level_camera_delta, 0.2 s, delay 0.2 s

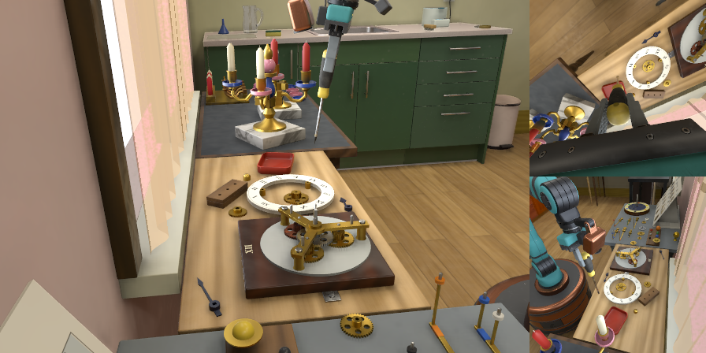R 137 153 969, -17 98 4, -22 0 -98, 31. Camera 417, -1 39 92, 100 3 0

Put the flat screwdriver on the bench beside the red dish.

R496539574514596517497
